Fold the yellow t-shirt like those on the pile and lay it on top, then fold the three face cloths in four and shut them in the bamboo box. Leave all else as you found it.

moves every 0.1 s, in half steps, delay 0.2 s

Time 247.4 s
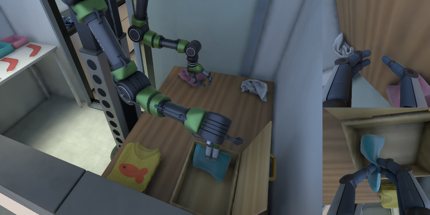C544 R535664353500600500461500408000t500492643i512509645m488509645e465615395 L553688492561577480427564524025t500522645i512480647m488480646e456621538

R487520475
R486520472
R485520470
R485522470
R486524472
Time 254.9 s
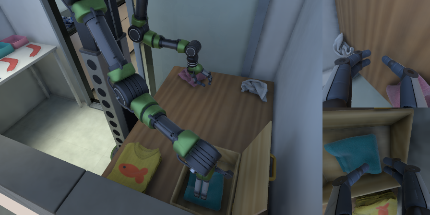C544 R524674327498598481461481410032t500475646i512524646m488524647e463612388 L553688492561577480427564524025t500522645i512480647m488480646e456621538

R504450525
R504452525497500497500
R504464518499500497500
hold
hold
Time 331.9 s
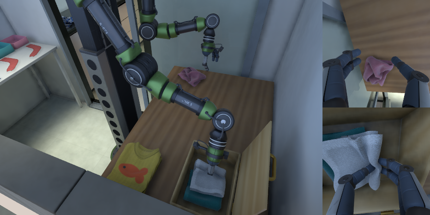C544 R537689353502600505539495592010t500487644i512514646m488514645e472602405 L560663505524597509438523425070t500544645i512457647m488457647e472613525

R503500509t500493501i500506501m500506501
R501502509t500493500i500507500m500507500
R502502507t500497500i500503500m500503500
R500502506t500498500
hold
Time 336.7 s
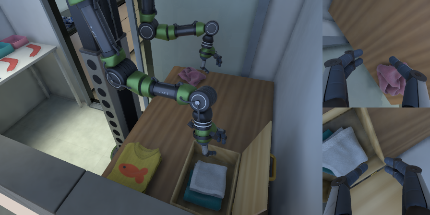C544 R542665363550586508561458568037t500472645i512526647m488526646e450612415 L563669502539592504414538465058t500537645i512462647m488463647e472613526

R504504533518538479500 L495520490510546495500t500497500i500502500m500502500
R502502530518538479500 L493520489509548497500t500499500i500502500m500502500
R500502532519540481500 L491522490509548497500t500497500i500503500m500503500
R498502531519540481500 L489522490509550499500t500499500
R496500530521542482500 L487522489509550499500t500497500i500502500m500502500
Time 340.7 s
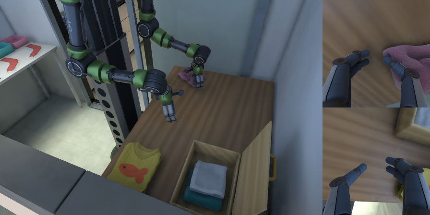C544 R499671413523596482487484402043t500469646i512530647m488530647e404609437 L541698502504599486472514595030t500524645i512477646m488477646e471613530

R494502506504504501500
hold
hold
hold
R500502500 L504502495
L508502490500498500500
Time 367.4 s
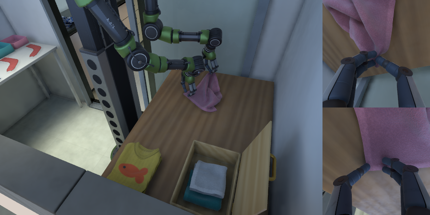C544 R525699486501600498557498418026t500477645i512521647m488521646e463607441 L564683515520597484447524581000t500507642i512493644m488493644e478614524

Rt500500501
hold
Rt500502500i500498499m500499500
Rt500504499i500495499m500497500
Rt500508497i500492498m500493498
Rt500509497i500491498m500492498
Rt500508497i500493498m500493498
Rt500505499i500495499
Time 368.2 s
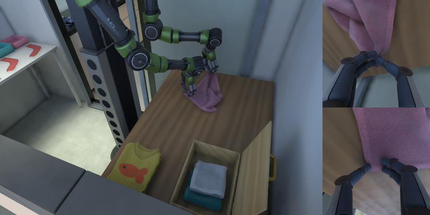C544 R525700486501600498557498418016t500483644i512516646m488517645e463607441 L564683515520597484447524581000t500507642i512493644m488493644e478614524

Rm500497500
Ri500498500
Rt500503500i500497500m500497500
R498502499
Rt500505499i500496499m500496499
Rt500505499i500495499m500495499
Rt500506497i500494498m500494498
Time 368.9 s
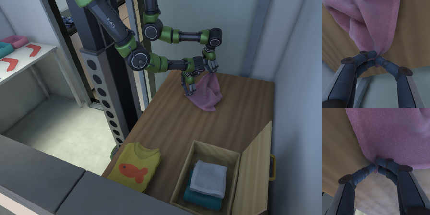C544 R525700486501600498557498418001t500491643i512509645m488510645e463607441 L564683515520597484447524581000t500507642i512493644m488493644e478614524

Rt500507497i500494498m500494498
Rt500509496i500492497m500492497
Rt500511495i500491496m500490496
Rt500514493i500488495m500488495
Rt500517491i500486494m500486494
Ri500486493
Rt500518490i500486493m500486493
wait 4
R498486499497498495500 L500500500497500497500
R497468497494496492500 L500500500495498496500
R496454494491496489500 L498498499494496494500
R495446490489496488500 L497496497494496494500
R494444487489496488500 L497494495492496493500
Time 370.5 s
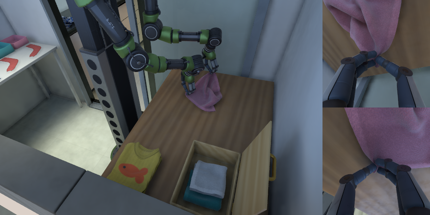C544 R525696486504600496558494419000t500492642i512507644m488508644e460609440 L564682515522596483447527580000t500507642i512493644m488493644e477614525

R495444484490494486500 L499492491492496493500
R496446482490494486500 L497492491492496493500
R496448480490494486500 L496490488494496494500
R497450478487494487500 L496486488494496494500
R493452477487496487500 L496482486492496491500
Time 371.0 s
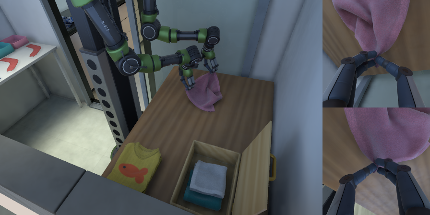C544 R525685483514599490560483421000t500492642i512507644m488508644e452611437 L564681513526594479446533578000t500507642i512493644m488493644e474614525

R495456477487496487500 L494480485492496493500
R494460475489494488500 L493476483492496493500
R496462473488494485500 L492472480492494493500
R496464469488492485500t500517491 L492468478489492490500
R496464463486492485500 L490466473489492490500
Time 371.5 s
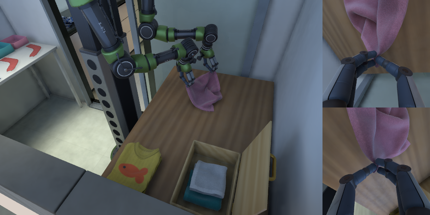C544 R524676478522596483561473425000t500492642i512507645m488508644e446613434 L564676510531592475446539574000t500506642i512493644m488493644e471613526

R494464456486492487500 L487464470487490489500
R494462449484492486500m500485493 L485462463487490489500
R493462445484492484500 L484460459487490489500
R493462441484490484500 L484460454487490489500
R494462437486490485500 L482460452487490489500
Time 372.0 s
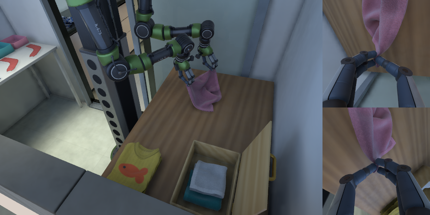C544 R524669469532591476561460432000t500493642i512507645m488508645e440614431 L562669504539587470444549567000t500506642i512493644m488493644e465612528

R493462434486490485500 L481462451487490489500
R493462432486492485500 L479462449485490489500i500514493
R493462432484492484500 L479462449485490489500
R493462432484492486500 L479462449487490489500
R493464434484492486500 L479464449487490489500
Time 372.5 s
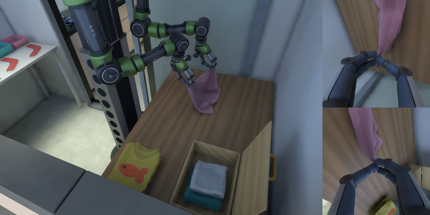C544 R523661457543585470560448440000t500493642i512507645m488508645e432614427 L558661494548581466444558559000t500506642i512493644m488493644e461611532

R492466436484492486500 L479466449487490489500
R491468438484492484500 L481468451485490489500
R492470442486492485500 L481468456487490489500
R493470445486492485500 L482470460487492489500
R494472449487492487500 L482470460489494490500
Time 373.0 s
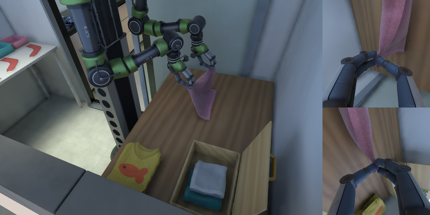C544 R522654444553577465558437449000t500493642i512507645m488508645e424614423 L555654485556574463445567550000t500506642i512493644m488493644e458609537

R494472449489494490500 L482472460490494492500
R494474449491494490500 L482472460490494492500
R494472449491494490500 L481474462490494492500
R494472449491494490500 L481472462491494490500
R494474449489494490500 L479474461492494491500
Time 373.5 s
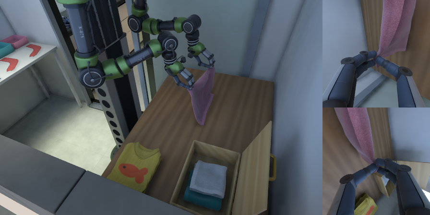C544 R521648434560570462555429456000t500493642i512507645m488508645e417613422 L552648477562568461447573542000t500506642i512493644m488493645e458609542

R494474449489494490500 L479474461492496491500
R493476451491494490500 L481474462491496490500
R495474452491494489500 L481474462490496492500
R494476456491496489500 L482476465490494492500
R495478458491496489500 L482478466490494492500
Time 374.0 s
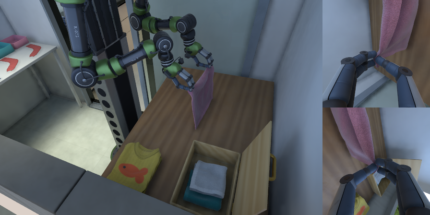C544 R520643425566564461552423463000t500493642i512507645m488508645e410612422 L548643470567562459450578536000t500506642i512493644m488493645e461608547

R494480460489496490500 L483480469491494490500
R496482463489494490500 L485482470491494490500
R496484467489494490500 L487484475492494491500
R495486471491494490500 L489486475492494493500
R496488475491494490500 L492488480492496493500
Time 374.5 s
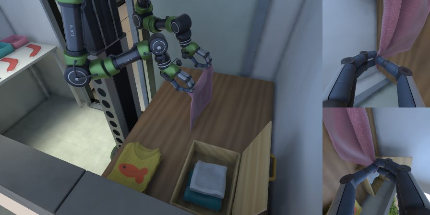C544 R520638417572557459548418470000t500493642i512507645m488508645e404610423 L546638464572556459453583529000t500506642i512493644m488493645e464608551

R496490480491494490500 L493490483492496493500
R497492484 L496492486494496494500
R498494487 L498494489
R499496489 L499496491
R499498491 L500498494
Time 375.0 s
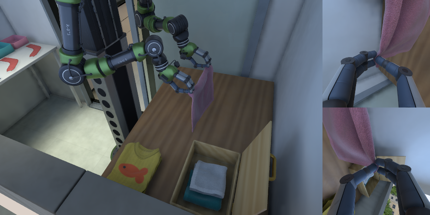C544 R519636413576551459544414476000t500493642i512507645m488508645e400609423 L544636460576550459456586524000t500506642i512493644m488493645e467608552

hold
hold
hold
hold
hold
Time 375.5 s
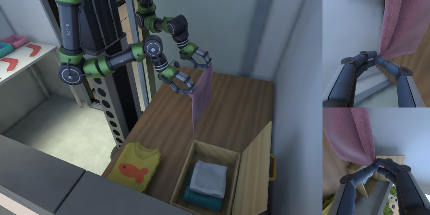C544 R519635412576550459544414476000t500493642i512507645m488508645e400609424 L545635459576550459456587524000t500506642i512493644m488493645e468608552

hold
hold
hold
hold
hold
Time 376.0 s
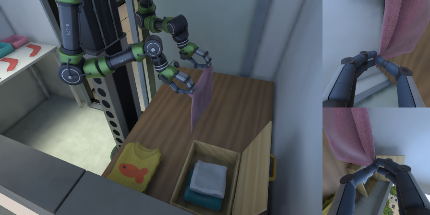C544 R519635412576550459544414476000t500493642i512507645m488508645e400609424 L545635459576550459456587524000t500506642i512493644m488493645e468608552

hold
hold
hold
hold
hold
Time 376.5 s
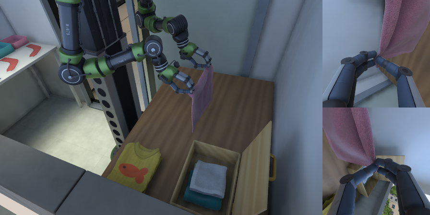C544 R519635412576550459544414476000t500493642i512507645m488508645e400609424 L545635459576550459456587524000t500506642i512493644m488493645e468608552

hold
hold
hold
hold
hold
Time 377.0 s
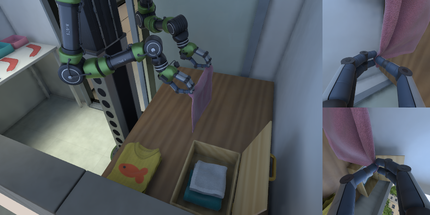C544 R519635412576550459544414476000t500493642i512507645m488508645e400609424 L545635459576550459456587524000t500506642i512493644m488493645e468608552

R513506494 L513504494
R523508487 L523508487
R531512483 L533512484
R534514482 L533514484
R530516485 L530516485
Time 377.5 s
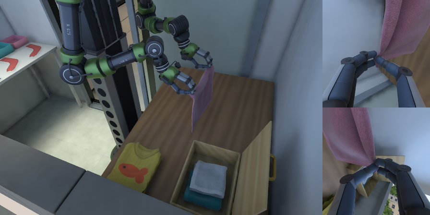C544 R522636411576550459544414476000t500493642i512507645m488508645e403610425 L547636458576550459456587524000t500506642i512493644m488493645e468609549

R526516486 L525518487
R520518490 L521518488
R516520491 L516520491
R513520492 L513520492
R511520493 L510522495
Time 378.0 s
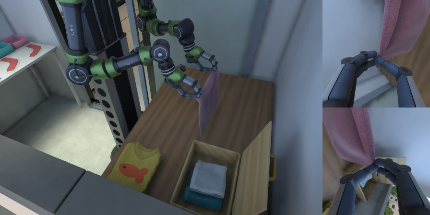C544 R526639408576550459544414476000t500493642i512507645m488508645e407611426 L552639456576550459456587524000t500506642i512493644m488493645e469611545

R508520496 L508520496
R503522499 L503522499
R497524501 L497522501
R492526504 L494524504
R487528506 L487526508
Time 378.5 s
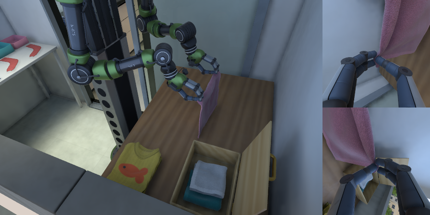C544 R528643407576550459544414476000t500493642i512507645m488508645e408611427 L554643455576550459456587524000t500506642i512493644m488493645e470611543

R482528509 L482528511
R477528511 L479530512
R475530513 L477530513
R475530513501500503500 L477530513501500503500
R475532513503500505500 L476532515503500505500
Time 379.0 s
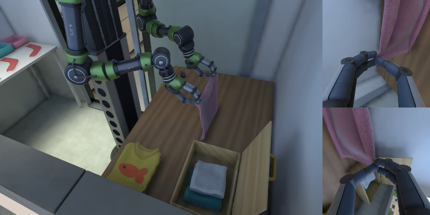C544 R525648409576550459544414476000t500493642i512507645m488508645e404610426 L551648456576550459456587524000t500506642i512493644m488493645e468610547

R475532513504500508500 L474532514504500508500
R474534514506500508500 L474534514506500508500
R471534516506500508500 L472534514506500508500
R471534516506500508500 L471534516505500510500
R471534516505500510500 L471534518505500510500
